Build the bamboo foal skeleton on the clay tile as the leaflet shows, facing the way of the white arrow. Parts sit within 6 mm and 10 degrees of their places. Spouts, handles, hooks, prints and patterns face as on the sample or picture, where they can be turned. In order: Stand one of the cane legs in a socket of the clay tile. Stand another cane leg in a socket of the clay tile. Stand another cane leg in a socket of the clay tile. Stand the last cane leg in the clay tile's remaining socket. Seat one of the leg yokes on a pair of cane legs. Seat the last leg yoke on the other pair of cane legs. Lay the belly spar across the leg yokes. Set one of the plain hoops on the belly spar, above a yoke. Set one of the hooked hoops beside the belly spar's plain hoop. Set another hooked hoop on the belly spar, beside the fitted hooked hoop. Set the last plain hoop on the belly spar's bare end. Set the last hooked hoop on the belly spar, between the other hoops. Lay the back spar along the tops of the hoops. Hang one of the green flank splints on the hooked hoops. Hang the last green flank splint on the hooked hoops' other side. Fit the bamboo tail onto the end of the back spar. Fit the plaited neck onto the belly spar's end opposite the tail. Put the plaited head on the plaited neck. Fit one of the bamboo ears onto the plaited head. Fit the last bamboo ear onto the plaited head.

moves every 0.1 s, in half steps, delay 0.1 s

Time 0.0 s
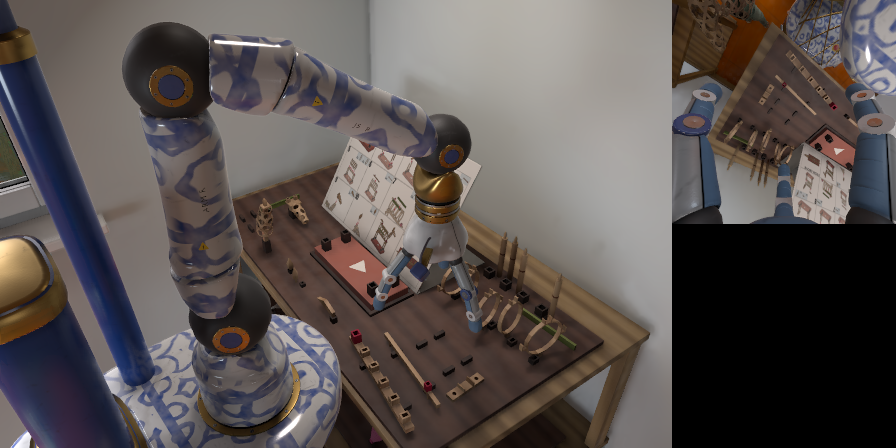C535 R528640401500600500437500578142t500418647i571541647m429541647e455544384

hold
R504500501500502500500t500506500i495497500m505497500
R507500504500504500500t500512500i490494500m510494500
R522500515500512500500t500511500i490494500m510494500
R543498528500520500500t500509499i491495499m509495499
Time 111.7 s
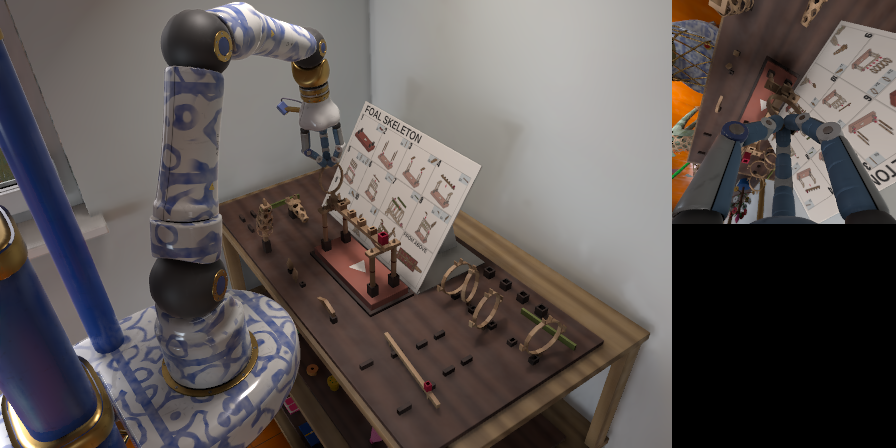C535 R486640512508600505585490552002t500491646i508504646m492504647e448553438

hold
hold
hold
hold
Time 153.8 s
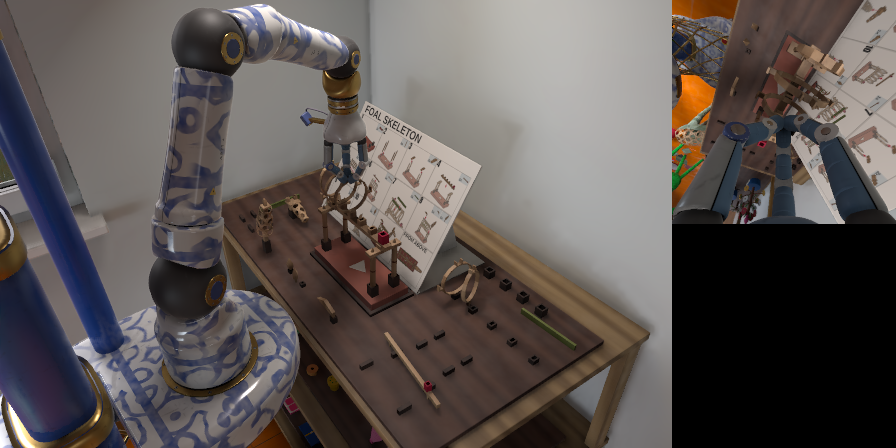C535 R497642496500600499587500550000t500492646i506503646m492504646e454551433

hold
Ri480489486m520489487
hold
R502516501
R502514501
R502508501
R502504501t500509495i488493492m512493492
R500502500t500502499i498499499m502499499
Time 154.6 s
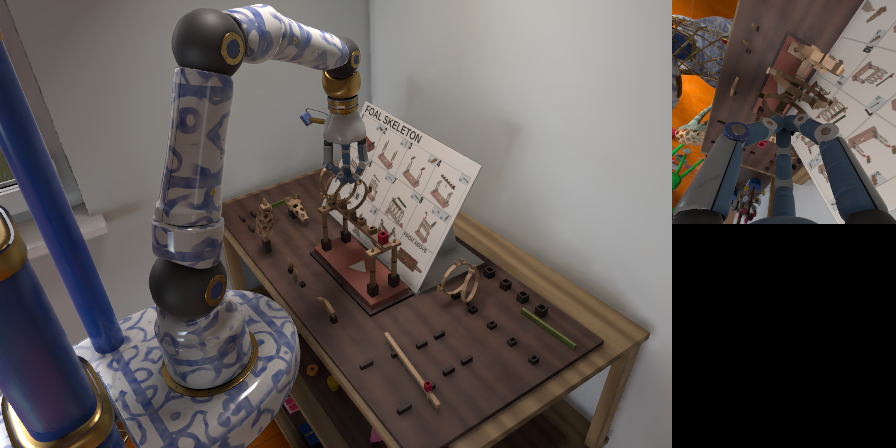C535 R497642496500600499587500550000t500492646i506503646m492504646e453551433

R500500500t500499500i501500500m499500500
R500498500t500499500i501501500m499501500
Rt500499500i502501500m498501500
R500498500t500498500m498501500
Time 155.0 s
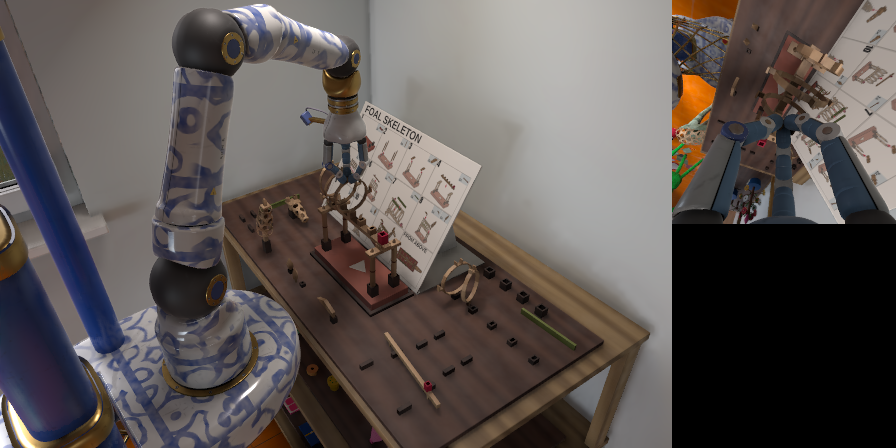C535 R497642496500600499587500550004t500490646i508504647m490505646e453551433

Rt500492500i508505500m494504500
Rt500492500
hold
hold
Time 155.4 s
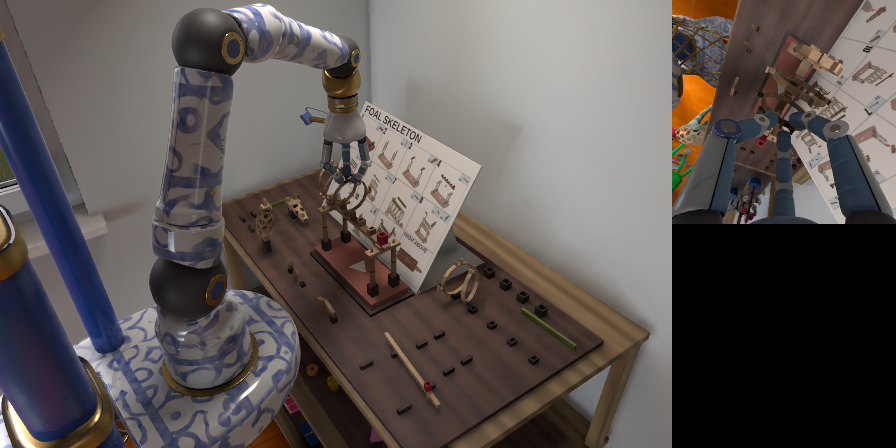C535 R497641496500600499587500550018t500482646i514508646m485508646e453551433

R500498500m499501500
R503492499t500503500i497498500m502499500
R511470493502498501500t500502499i497498499m503498499
R523450486502496501500t500507497i490494495m510495495
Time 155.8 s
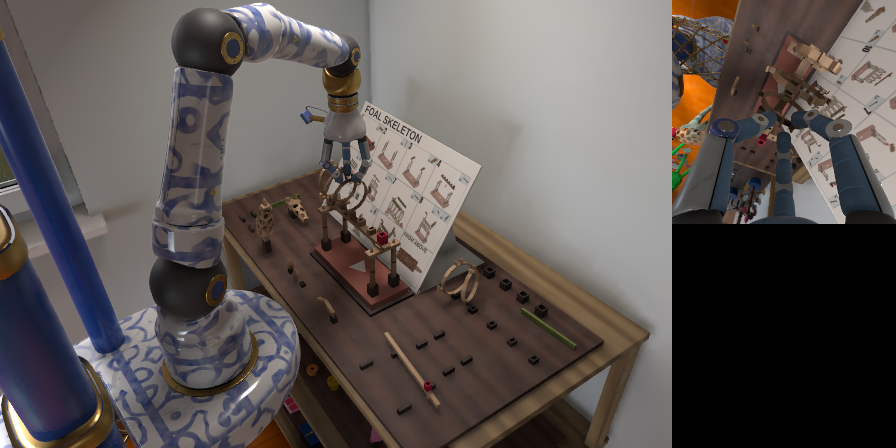C535 R498640496500600499587500550019t500483646i515509647m485509646e453551432

R545448470502494501500t500501500i499499500m501500500
R566462458502492501500t500505498i494496497m506497497
R583490449504488501500t500498502i503502503m497502503
R590518447506486502500t500501500i498499500m501499500
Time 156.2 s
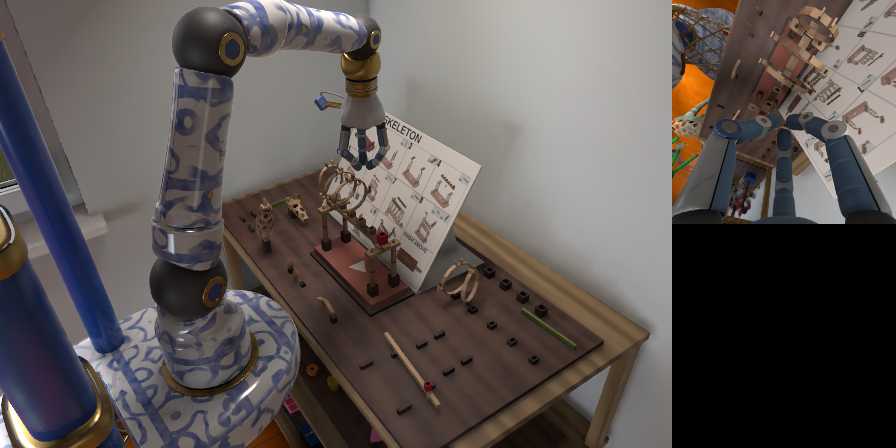C535 R508631489500600501584500554007t500487645i509505644m490506644e455550429

R590546449506486502500t500505498i493496496m507496497
R583560451506486500500t500499501i503502501m498501501
R580570452504486499500m496502502
R578574451504486499500
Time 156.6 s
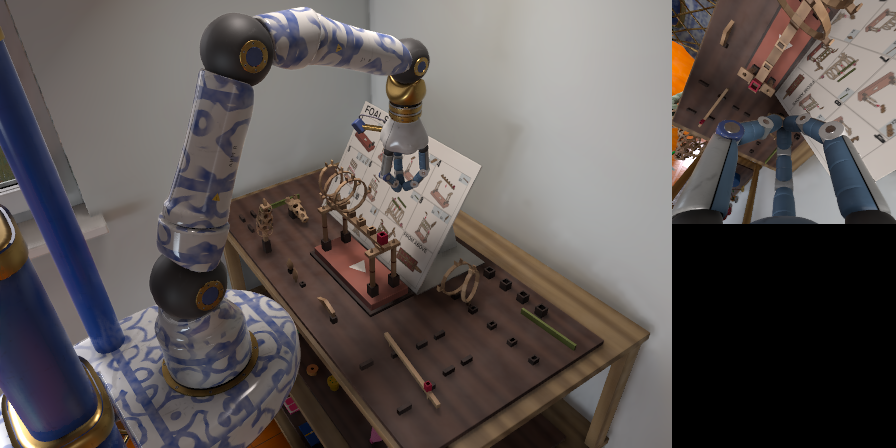C535 R527641479498600506578498563006t500488645i509505645m491505645e463552429

R580574454507488498500
R575572454507488498500
R576572453505488497500
R577574455504488499500
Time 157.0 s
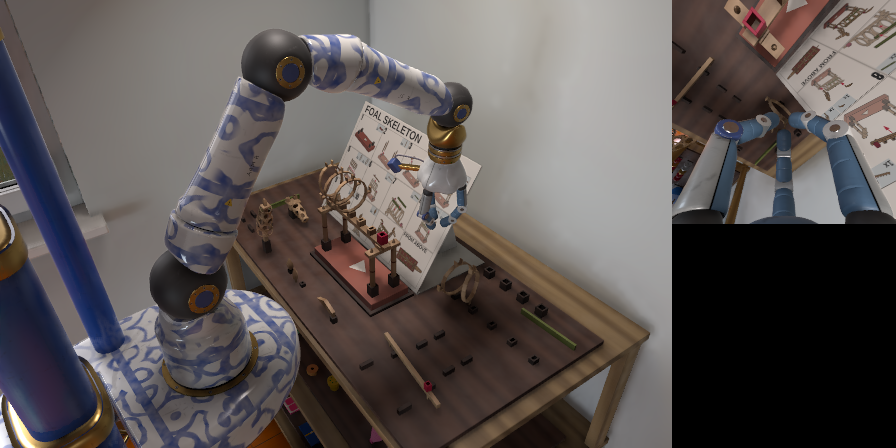C535 R543657469497600509571496570014t500485647i513507647m488507646e476559430

R571568460504490499500
R561558465504492499500
R539538475
R521520486501498498500
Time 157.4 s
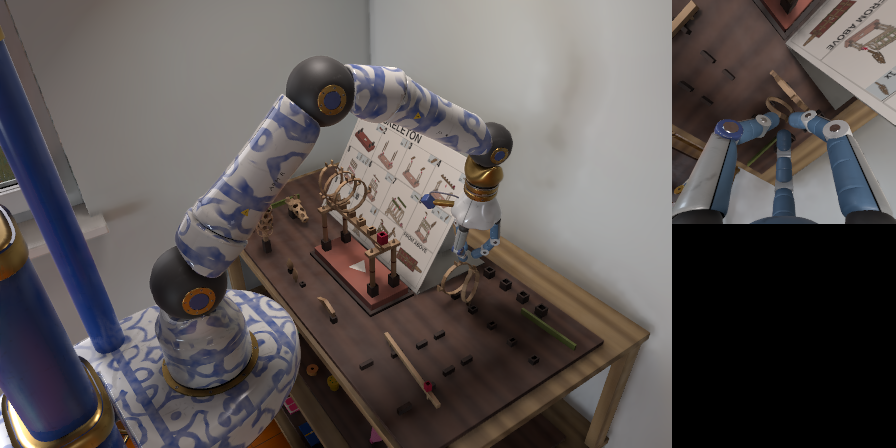C535 R557670460496599512567494574014t500485647i513508647m487507646e490568429

R508506496
hold
hold
hold
hold
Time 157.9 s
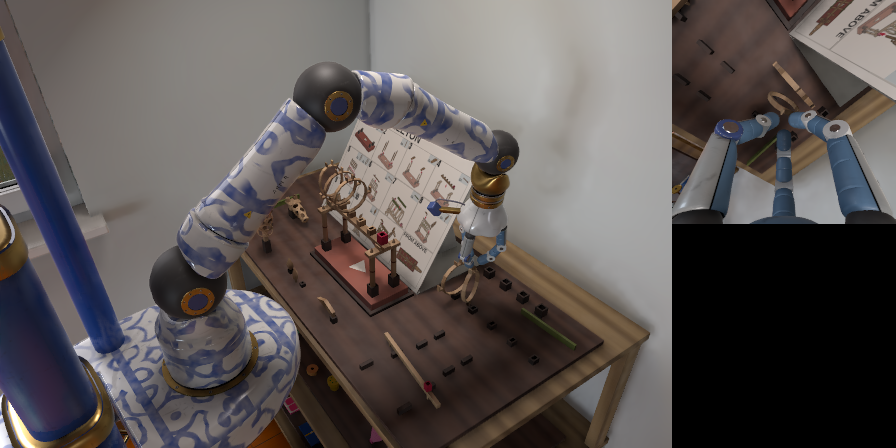C535 R558672459496599512566493575014t500485647i513508647m487507646e492570428

R500510500
R497520501501498498500
R497532503
R499536504t500503500i498499500m502499500
R499530504t500505500i496498500m504498500
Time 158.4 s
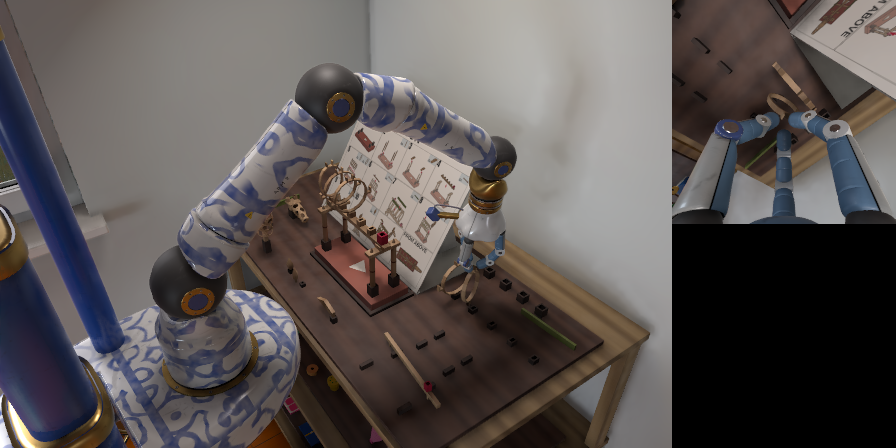C535 R558676460497599512565493575014t500485647i513508647m487507646e493571429

R499518502t500505500
Rt500505500i496497500m504498500
Rt500505500i496497500m504498500
Rt500505500i498499500m504497500
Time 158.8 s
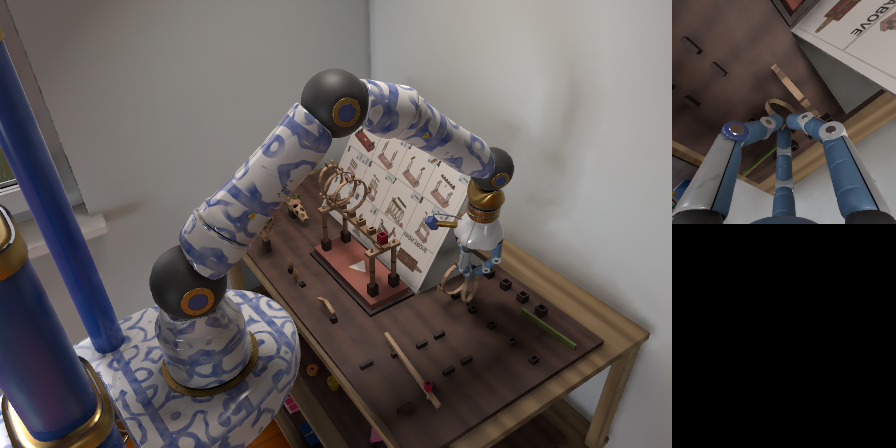C535 R558680460497599512565493575005t500490647i510506647m491505647e495573430

R500500500t500503498i496498497m504498498
Rt500505496i492495495m507495495
Ri492495495
Ri493496496m506496496
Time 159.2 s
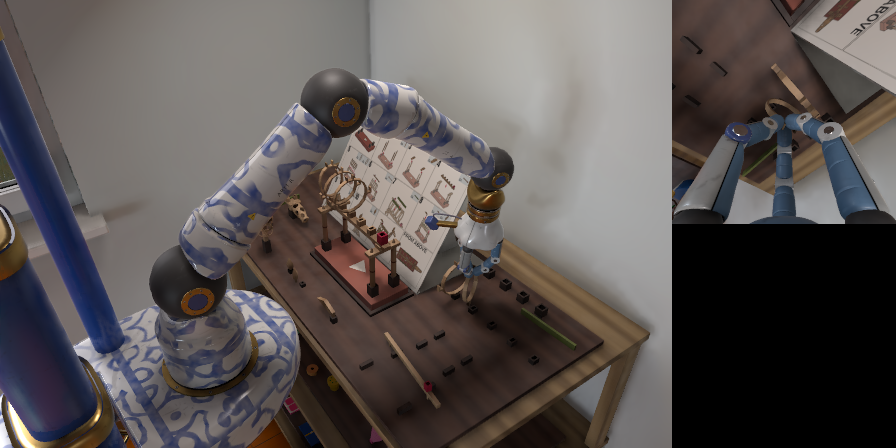C535 R558680460497599512565493575003t500492647i509505647m492505647e494573430

hold
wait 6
R500496500
R500490500
R500472500
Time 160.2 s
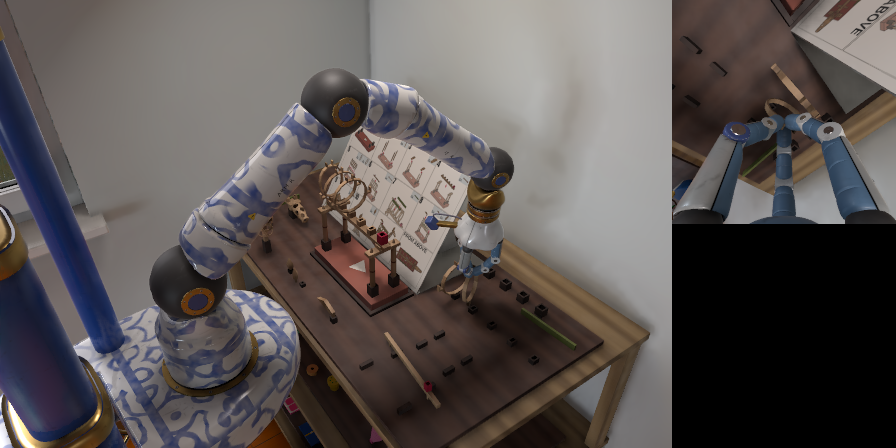C535 R558680460497599512565493575002t500491646i508505646m493504646e494573430

R498454499
R498434499
R498418499
R496410501
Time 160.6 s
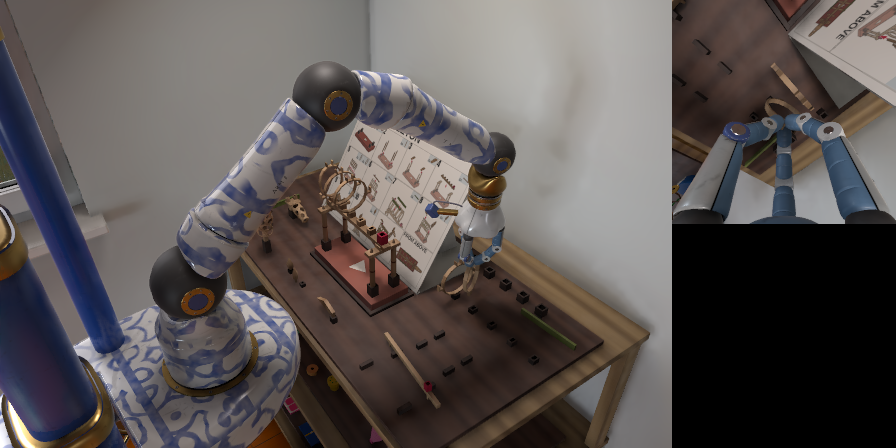C535 R558671460497599512565492575002t500491646i508505646m493504646e491569428

R491408503
R476410509500504500500
R460414515500508500500
R441418521500512500500
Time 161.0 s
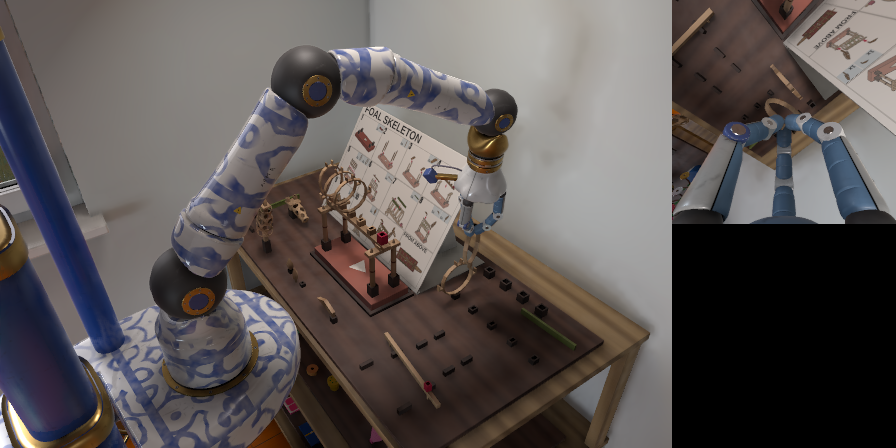C535 R556652461498599512566492574002t500491646i508505646m493504646e484562426

R430426524499516502500
R418438527501518503500
R413448531501520503500
R408466534501524503500
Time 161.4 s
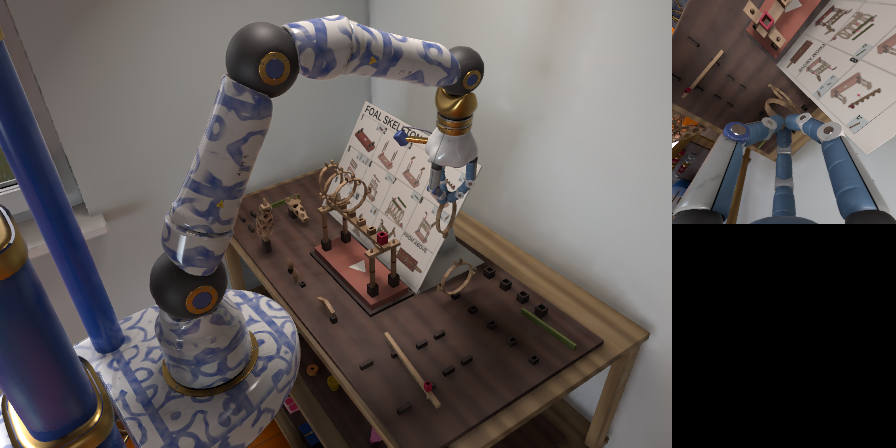C535 R542636466499599513574492567002t500491646i508505646m493504646e470553423

R405482535499524502500
R406494533499522502500
R408500532501522503500
R422512528501518503500
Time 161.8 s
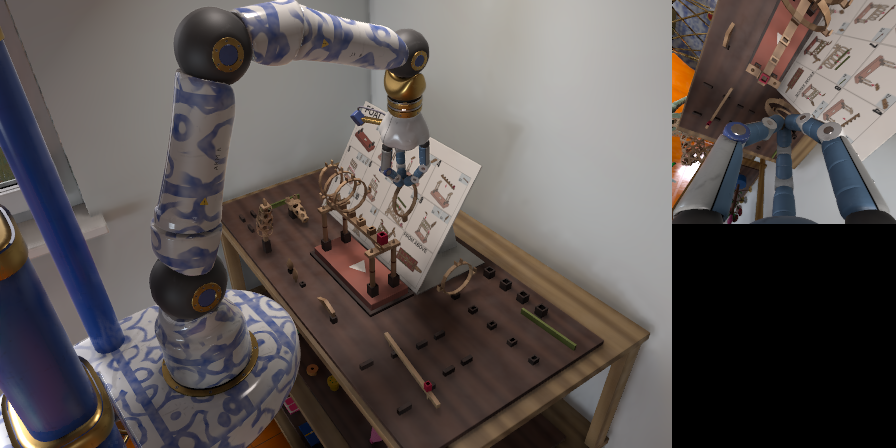C535 R522631473501599513584492554002t500491646i508505646m493504646e456548419

R438522523501512503500
R464524514500506500500
R481518507500504500500
R493508502
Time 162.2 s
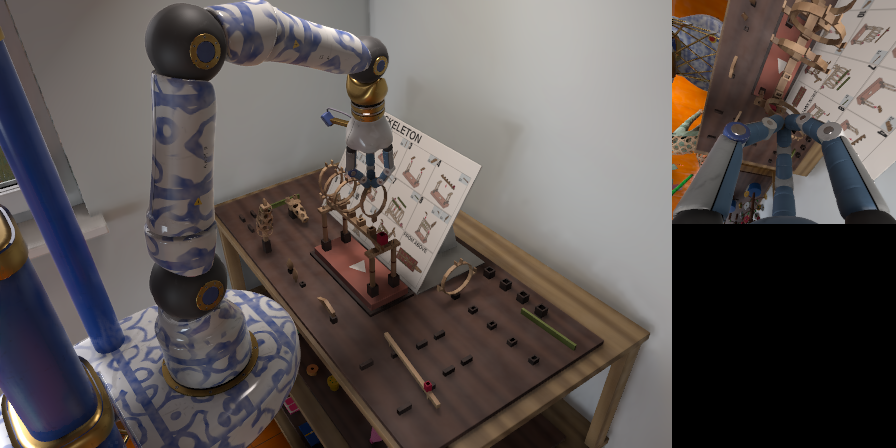C535 R509635478502599514589492545002t500491646i508505646m493504646e450546416

R497502501
hold
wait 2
R500502500
R500504500
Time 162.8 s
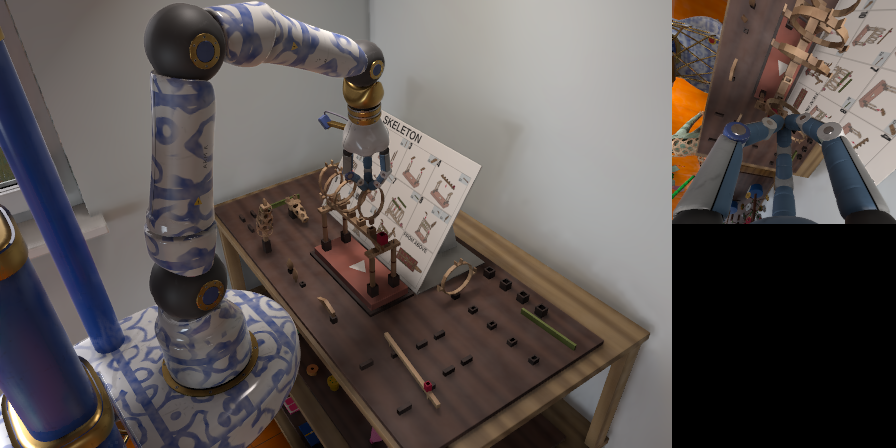C535 R508636478502599514589492544002t500491646i508505646m493504646e450546416

R500506500500498500500
R500508500
R500512500502498501500
R500512500
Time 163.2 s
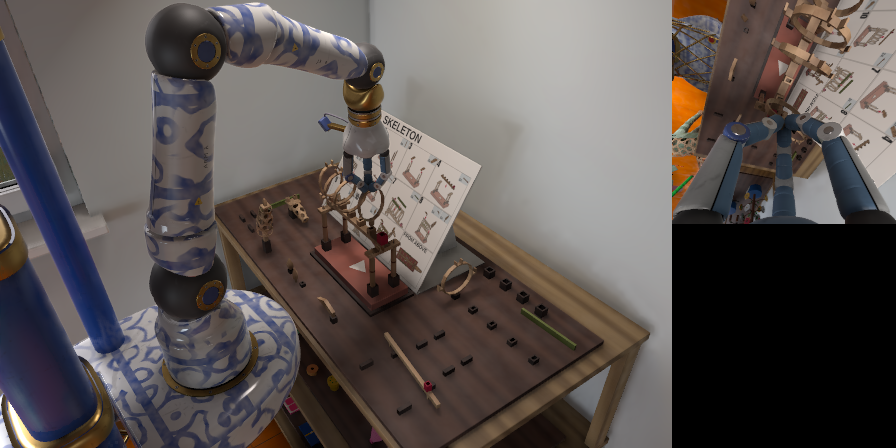C535 R508637479502599514589492545002t500491646i508505646m493504646e451546417

R500512500i494495496m505496496
R500512500
R500512500
R500514500
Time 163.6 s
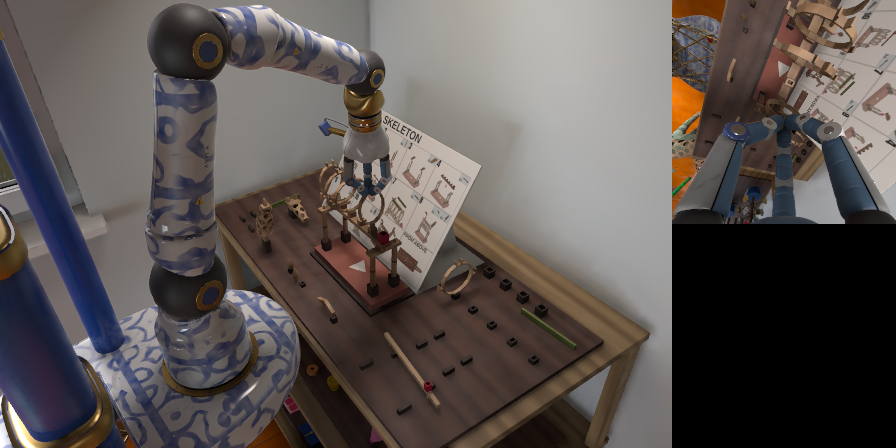C535 R508639479502599515589492545002t500491646i508504646m493504646e451546417

R500498500
hold
hold
hold
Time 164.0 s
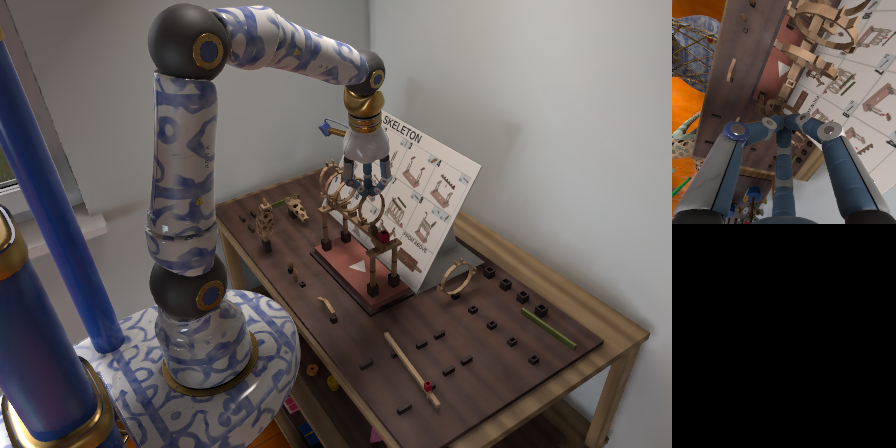C535 R508640479502599514589492545002t500491646i508504646m492504646e451546417

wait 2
Rt500509496i490494494m509494495
R503500499t500514493i483490489m515490490
R504502499t500516491i481489487m517489488
R504504501
R502506501i481488486m518489487
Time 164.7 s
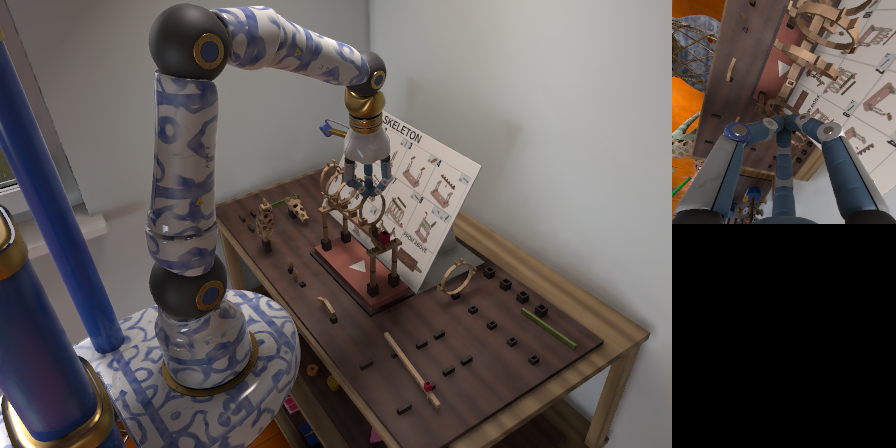C535 R508640478502599514589492545001t500492646i508504646m493504646e451546417

R502508501
R502510501
R502512501
R502514501
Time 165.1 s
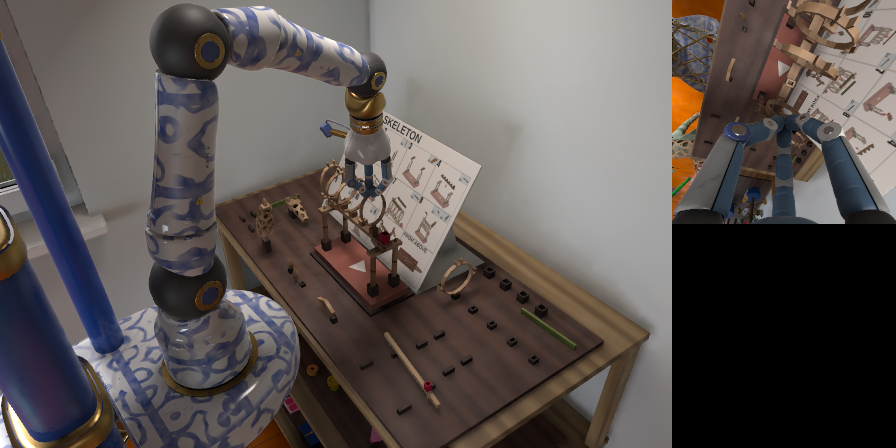C535 R508640478502599515589492545001t500493646i508504646m493504646e452546418

R502514501
R502516501
R502516501
R502516501
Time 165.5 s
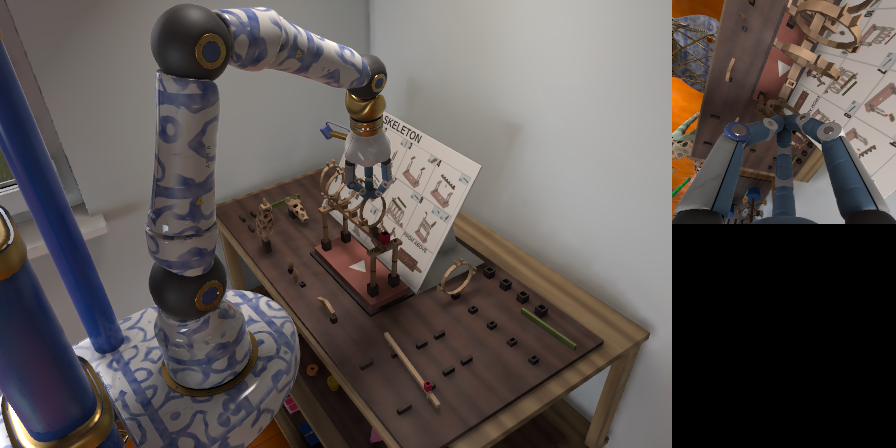C535 R508641478502599515589492545000t500493646i508504646m493504646e452546418

R502516501
R502516501
R502516501
R501518503
hold
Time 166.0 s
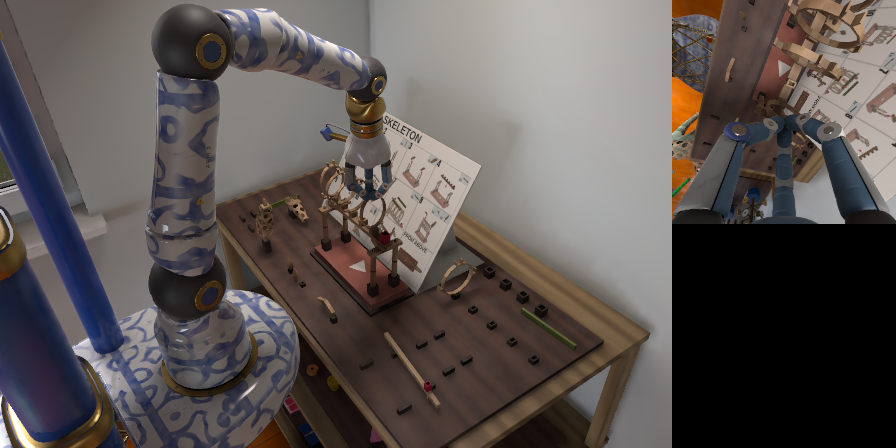C535 R508642478502599515589492545000t500493645i508505646m493504645e452547418

hold
R502510501
R502504501t500511494i485491490m514492491
R502502501t500504498i495497497m505497497
R502500501t500499500i500501500m500501500
R502498501t500499500i501501500m499501500
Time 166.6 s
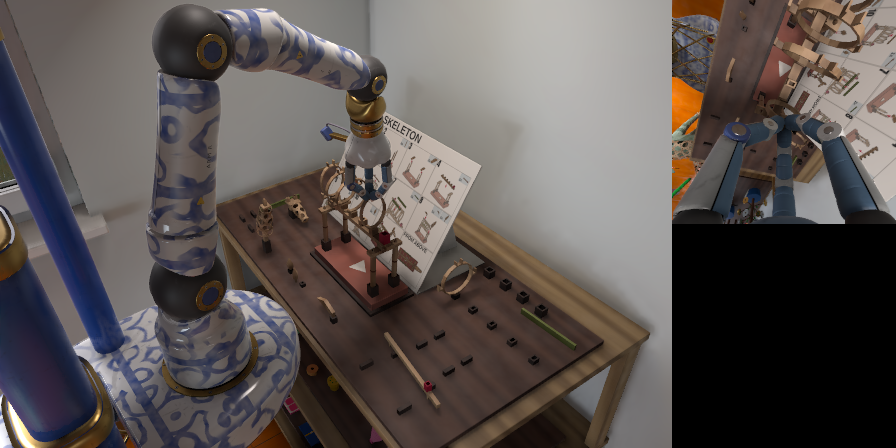C535 R508642478501599514589492545000t500493646i508504646m493504645e452547418

Rt500499500i502501500m498501500
R500498500t500498500i502501500m498501500
Rt500494500i505503500m495503500
Rt500493500i505503500m494503500
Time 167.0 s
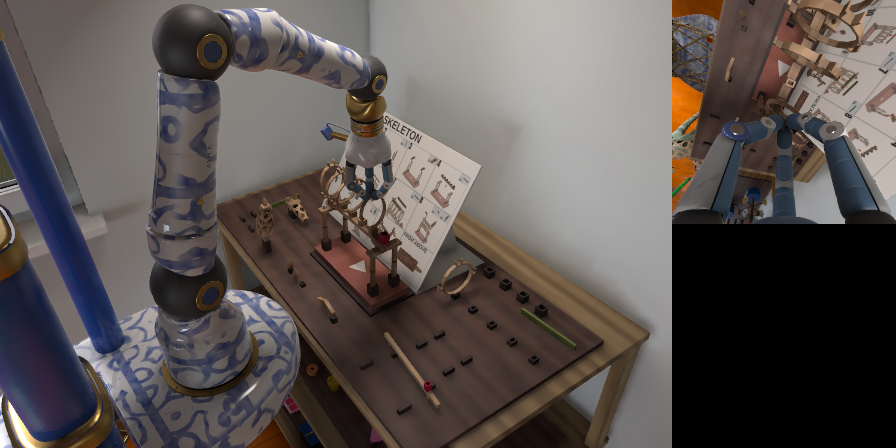C535 R508642478502599514589492545005t500490646i510506646m491506646e452547418

Rt500494500m495502501
hold
hold
R500498500
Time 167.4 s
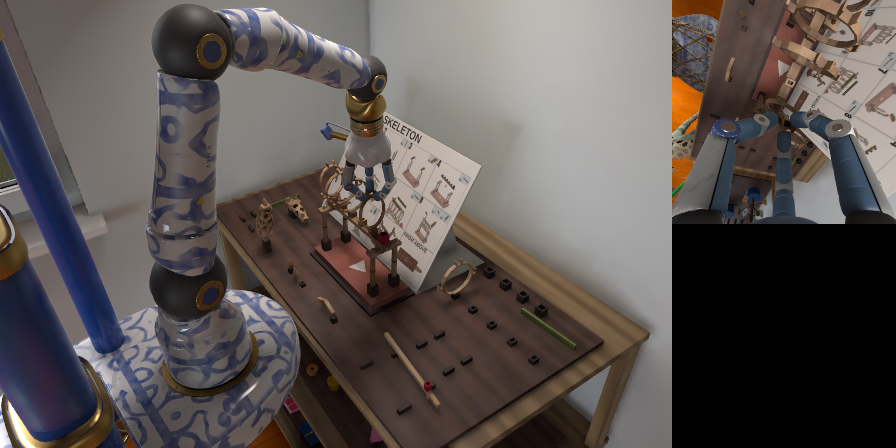C535 R508641478502599514589492545018t500483646i515509646m485508646e452546418

R501492498t500502500i498499500m502499500
R504476495t500503499i496497498m505497498
R513464492t500501500i499499500m502499500
R528472490498498499500t500503499i496498498m505497498
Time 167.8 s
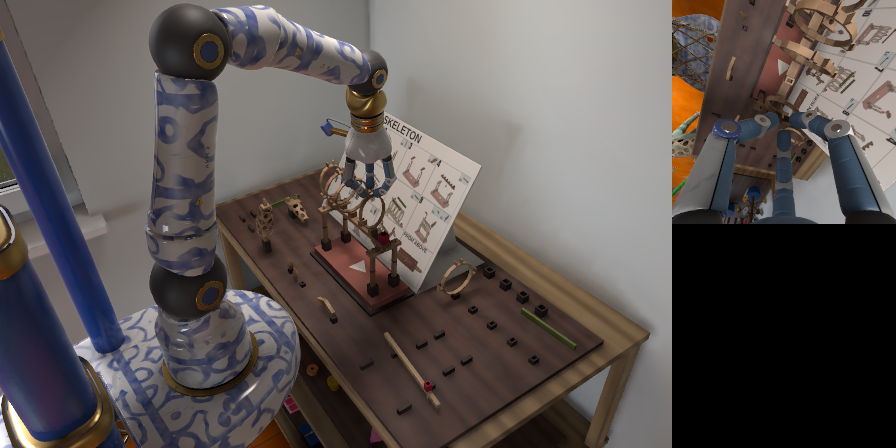C535 R509638478502599514589492545013t500485646i513507646m488507646e451546417

R544494487t500507497i491495495m510495495
R562524484500496500500t500500501i499500500m501500500
R576548480500496500500i503502502m495503502
R582564480498496499500
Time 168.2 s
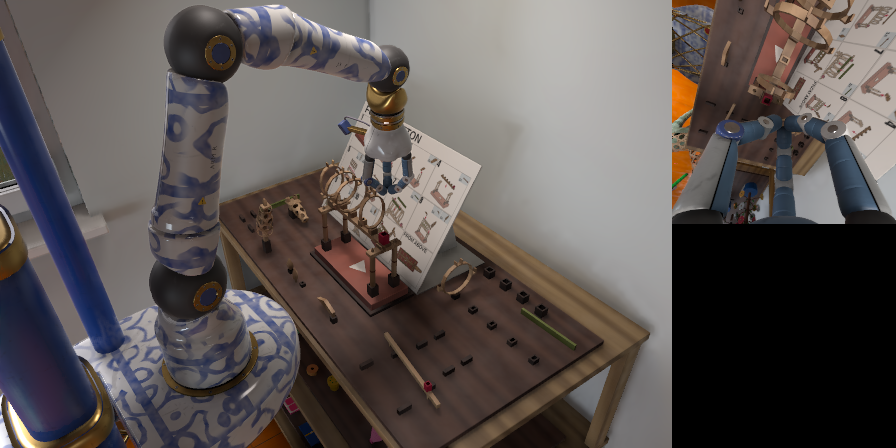C535 R519639475501599514588492547005t500488645i509505644m492505644e455547419

R579566481i503502502
R578568478501498498500
R578570478501496498500
R576574480499496497500
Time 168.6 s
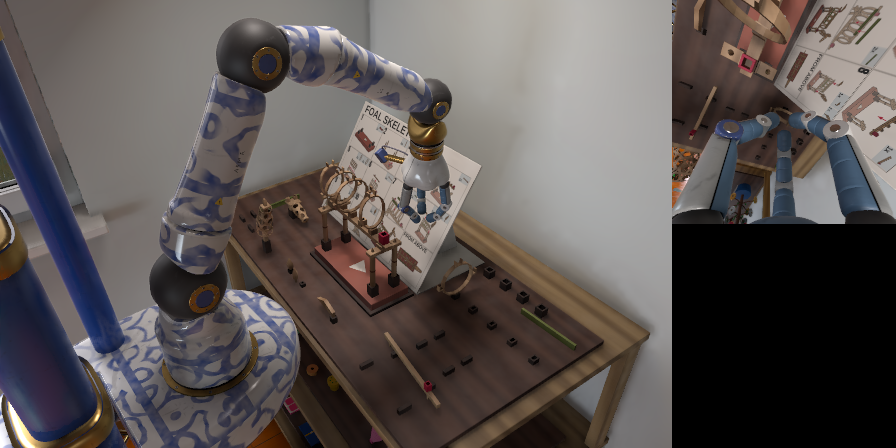C535 R536653470501599513587493549014t500485647i513508646m487508646e469554426

R569574482
R557566485501498498500
R542554488501498498500
R523534493
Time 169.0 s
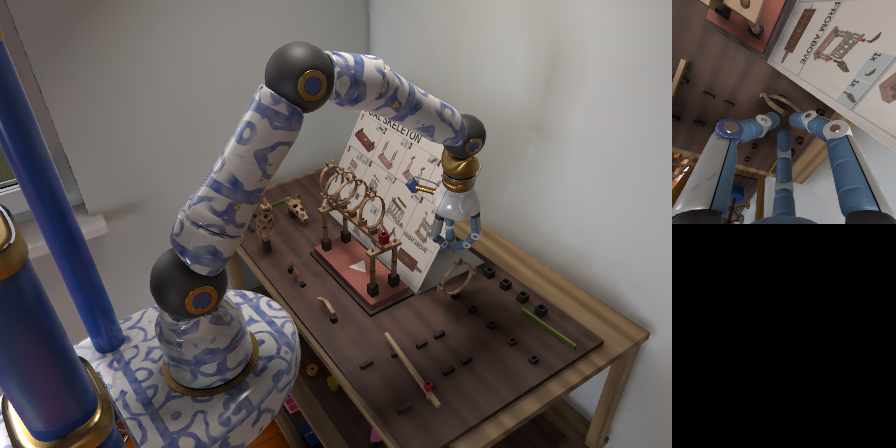C535 R550668467501599513586493551014t500485647i513508647m487508646e483563430

R511516497
hold
R500502500
hold
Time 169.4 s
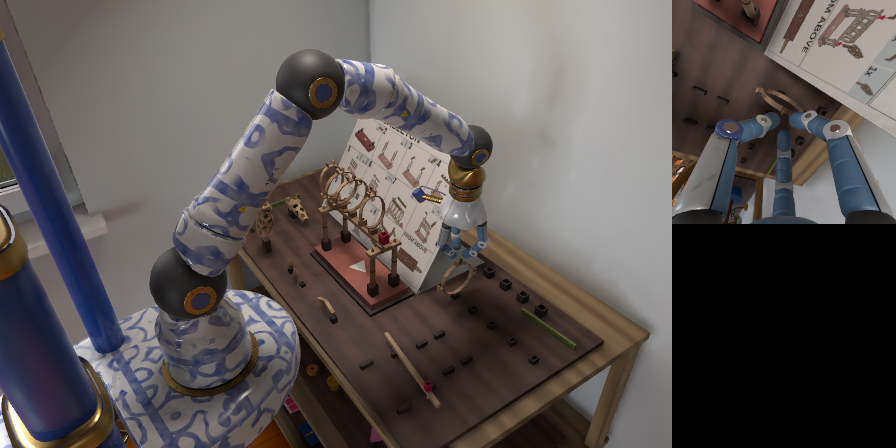C535 R552671466501599513585492551014t500485647i513508647m487508646e487566431

hold
hold
R499508502501500498500
R499520504
R497532503
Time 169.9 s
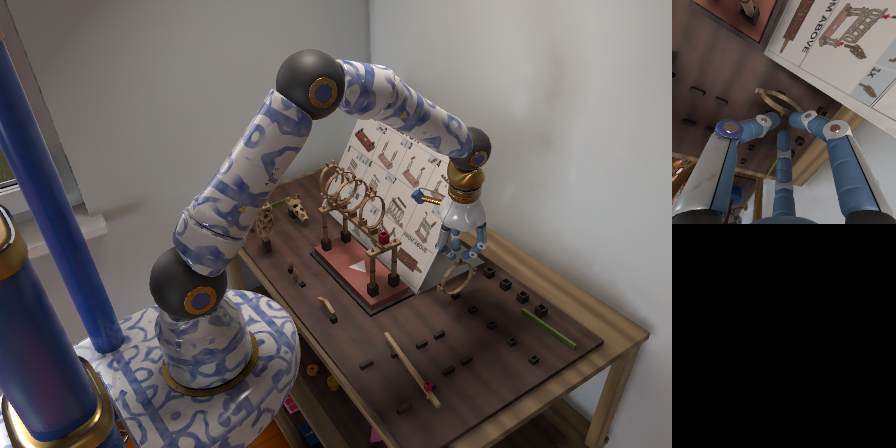C535 R552672466502599513585492551014t500485647i513508647m487508646e487566431

R497536503501500498500t500503500i498498500m502499500
R499530504t500505500i496497500m504498500
R501518503t500505500
Rt500505500i495498500m504497500
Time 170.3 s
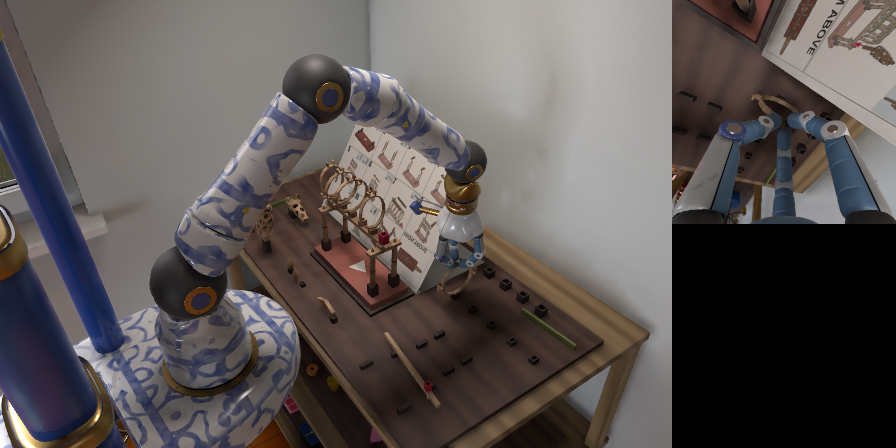C535 R551680467503599513585491551008t500489647i511506647m489507646e488568432

R500502500t500505500i495498500m504497500
Rt500505500i500500499m499500500
Rt500503498i496497497m504497497
Rt500505496i492495495m508495495
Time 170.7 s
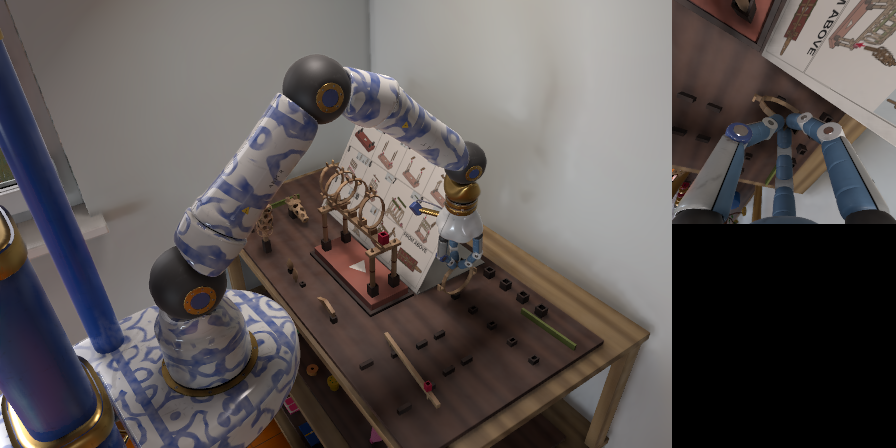C535 R551679467503599513585491551005t500492648i510506648m489507648e489569432

Ri491494495
hold
Ri492496496
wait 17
Rt500503499i492498496m508496496
hold
hold
R502496501
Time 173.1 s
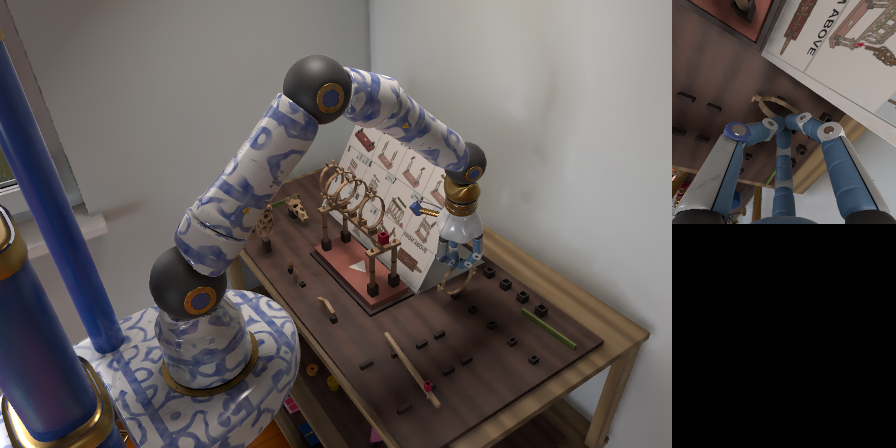C535 R551680467503599513585491551002t500493645i508505647m491505646e489569432

R500486500
R500464500
R498442499
R500420500
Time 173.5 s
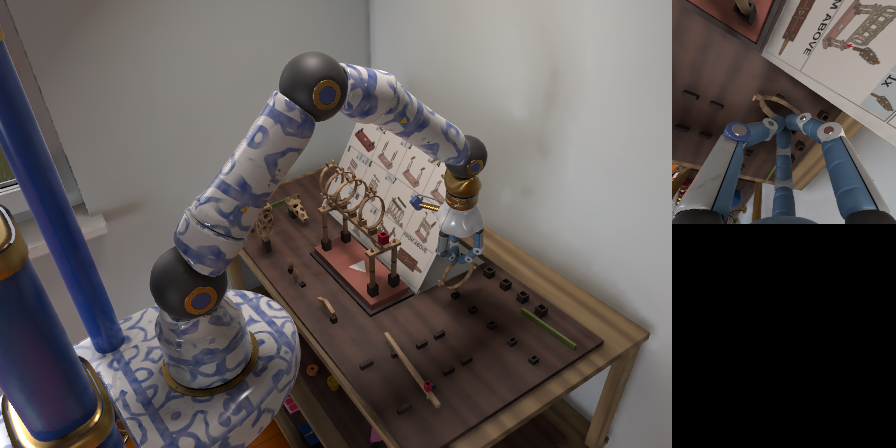C535 R551675467503599513585490551002t500493646i508505646m491505646e487567432

R500410500
R500402500
R498400499
R491398503
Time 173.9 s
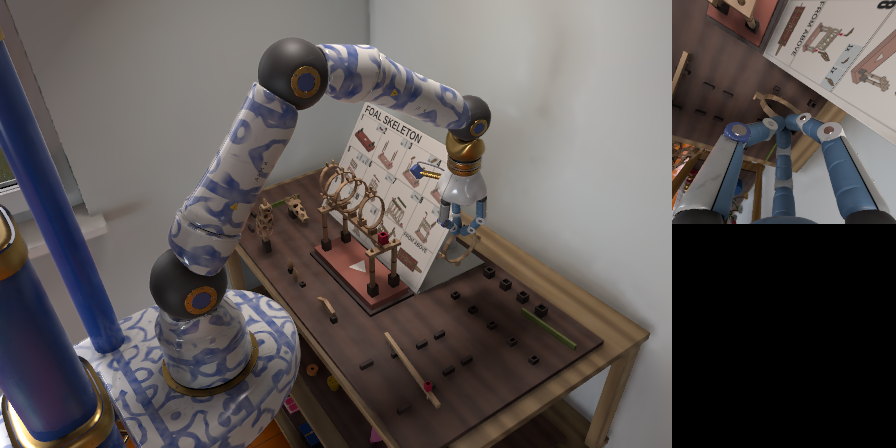C535 R551656467503599513585490551002t500493646i508505646m491505646e481561428

R477400507i493496496m507496496
R457406516
R440410525501500503500
R428418530
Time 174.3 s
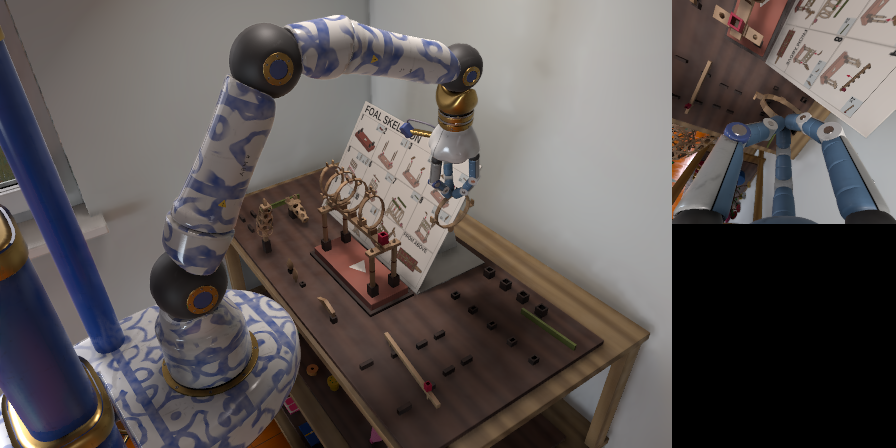C535 R545635470504599514585490551002t500493646i508504646m490505646e473555425

R421424532499500502500
R418424533
R418426535499500502500
R415434536
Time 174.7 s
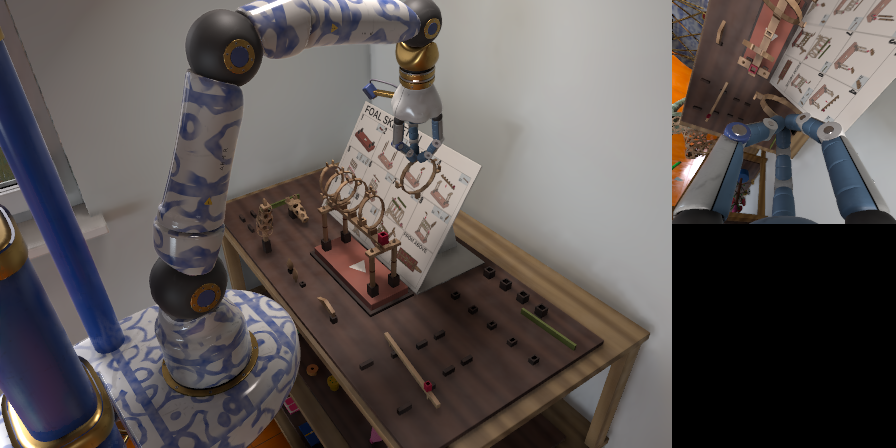C535 R529618476503599514585490551002t500493646i508504646m490505646e461549421

R411444537
R411470535499500502500
R418500535
R439538527
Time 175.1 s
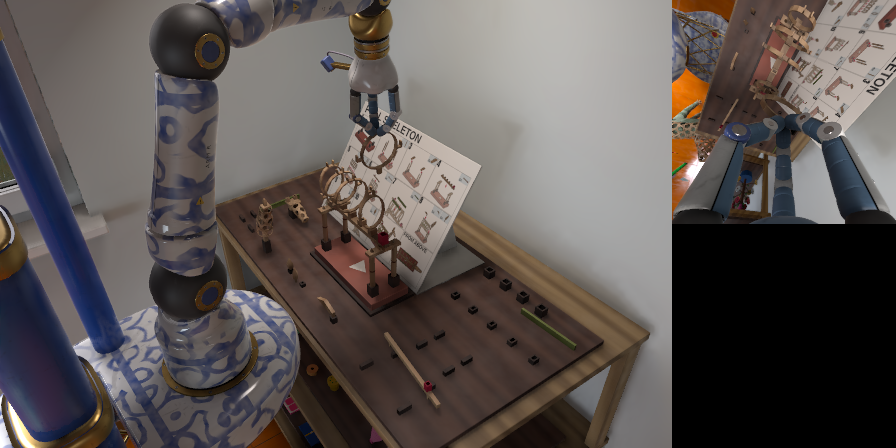C535 R510609484503599513586491551002t500493646i508504646m490505646e452546417

R463566518
R485582508
R497588503
R500580500
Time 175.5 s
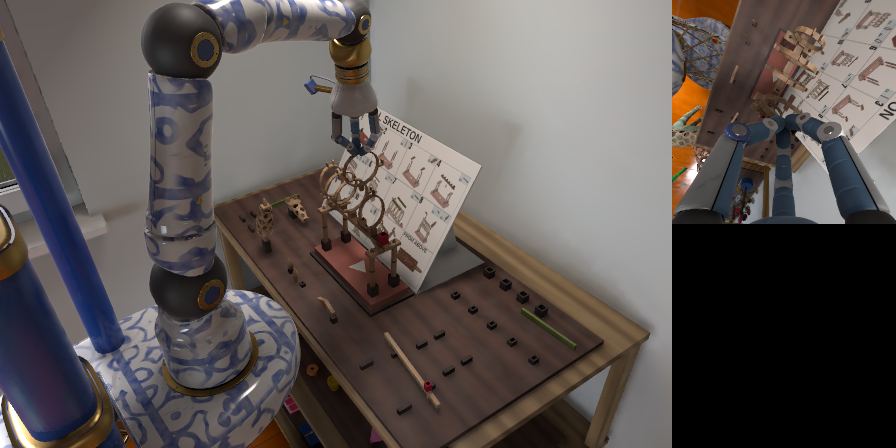C535 R503623487502599513586492551002t500493646i508504646m490505646e449546417

R500562500
R500540500
R500520500
hold
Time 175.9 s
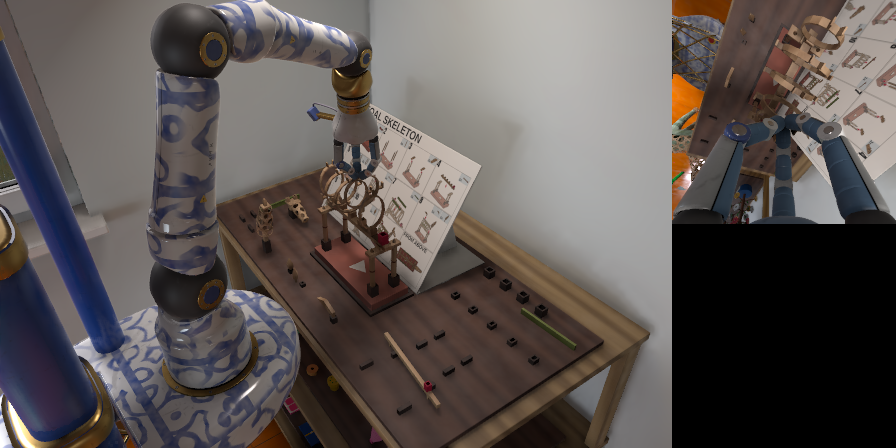C535 R503635487502599513586492551002t500493646i508504646m490505646e451547419

R501502498
hold
hold
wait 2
R500502500497500501500
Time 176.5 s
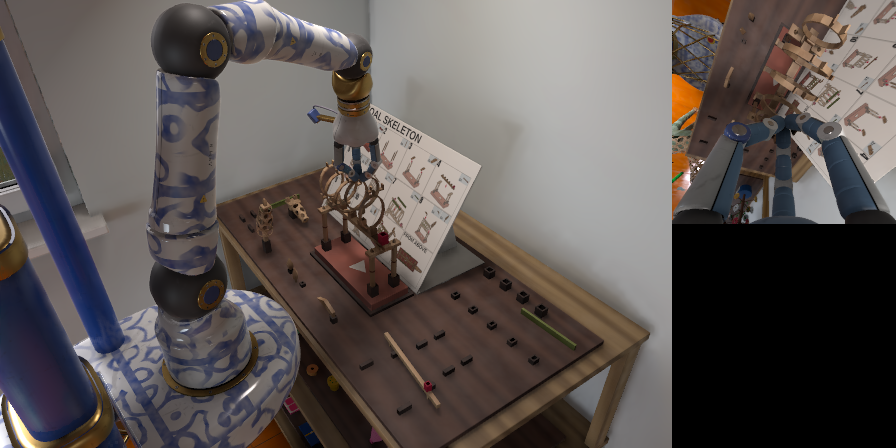C535 R503636487502599513585491551002t500493646i508504646m490505646e451547420

R498506499496498501500
R497508501494496500500
R497510501492496498500
R500510500494498498500
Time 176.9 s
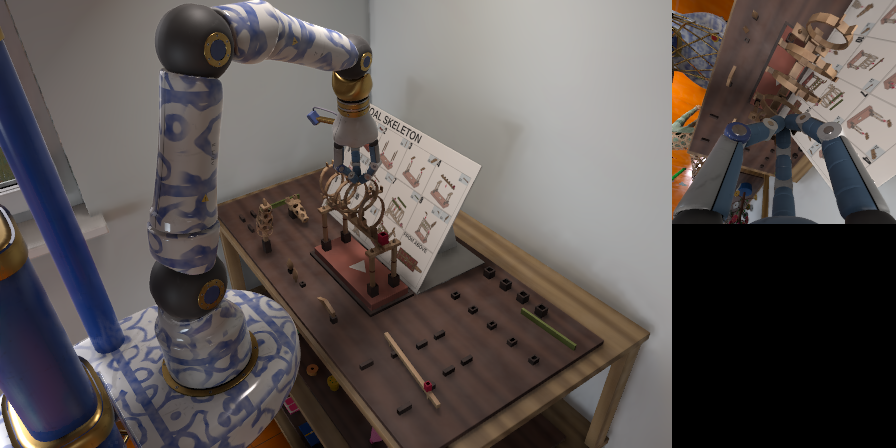C535 R503637487501600510585494553002t500493646i508504646m490505646e452547421

R500510500
R501510498
R500510500
R500510500
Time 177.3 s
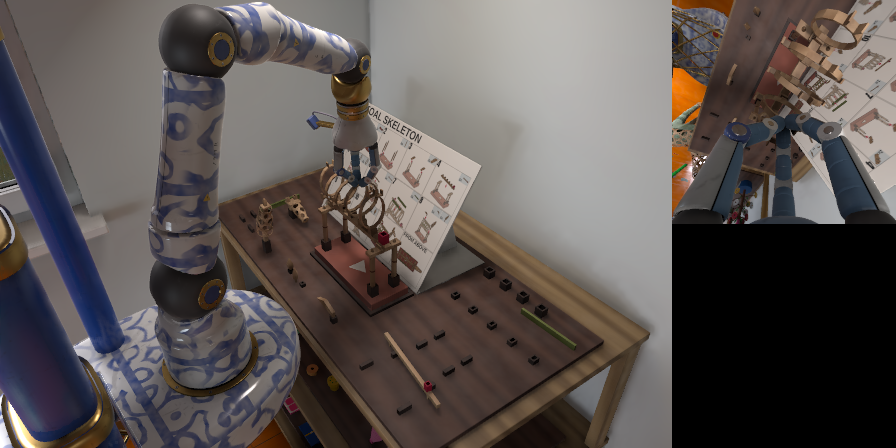C535 R502639487502600508584494554002t500493646i508504646m490505646e453548422

R500514500
R500498500
hold
hold
